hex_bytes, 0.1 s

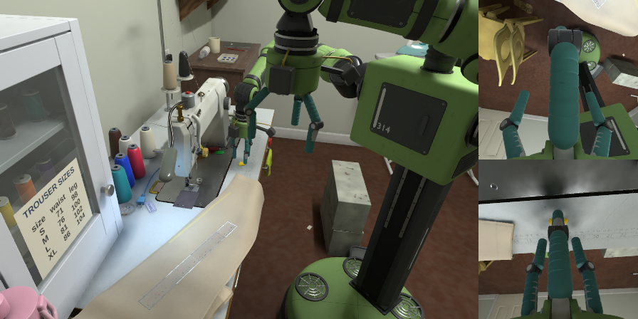R 30 575 956, -1 100 0, -31 0 95, 46. L 86 251 484, 0 100 0, -57 0 83, 102. Camera 1371, 2 52 85, 100 -3 0

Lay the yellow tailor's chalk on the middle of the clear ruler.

8018008058008008008D58007FF800800800800000
